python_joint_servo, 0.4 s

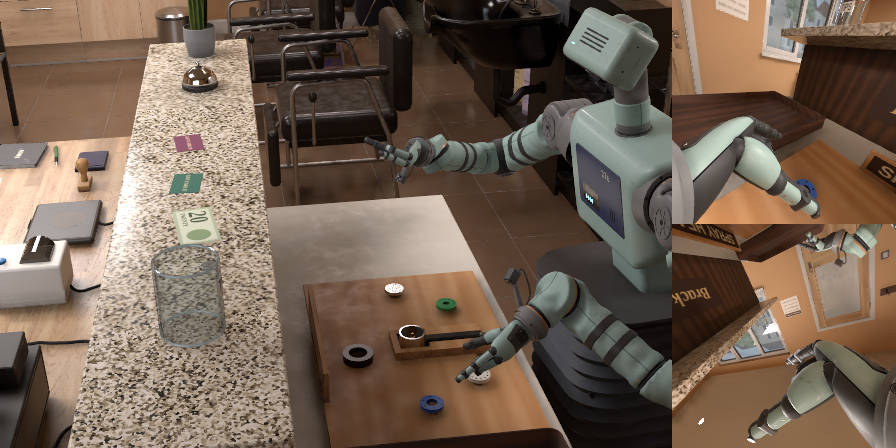R joints 12 56 -1 131 12 3 -52, 498 -234 1109, 90 2 43, -6 99 9, 60, tips 13 -11 103, 13 88 104, 5 37 63. L joints 14 46 -23 141 22 -105 162, 469 249 901, 74 -36 -57, -44 -90 0, 61, tips 13 11 103, 13 -89 104, 5 -37 63. Torso joints 201. Camera 950 1541 1853, -18 -88 -45, -98 21 -3
right.servo_j([0.204, 0.978, -0.012, 2.287, 0.218, 0.053, -0.908])
right.gripper.move(0.060)
right.move_thumb(0.013, -0.011, 0.103)
right.move_index(0.013, 0.088, 0.104)
right.move_middle(0.005, 0.037, 0.063)
left.servo_j([0.247, 0.795, -0.400, 2.460, 0.385, -1.828, 2.820])
left.gripper.move(0.061)
left.move_thumb(0.013, 0.011, 0.103)
left.move_index(0.013, -0.089, 0.104)
left.move_middle(0.005, -0.037, 0.063)
torso.move(0.201)

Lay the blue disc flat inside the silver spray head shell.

right.servo_j([0.288, 1.089, -0.213, 2.260, 0.876, -0.267, -0.093])
right.move_thumb(0.013, -0.010, 0.103)
right.move_index(0.014, 0.089, 0.104)
left.servo_j([0.247, 0.795, -0.399, 2.462, 0.386, -1.830, 2.820])
left.move_thumb(0.013, 0.010, 0.103)
left.move_index(0.014, -0.089, 0.104)
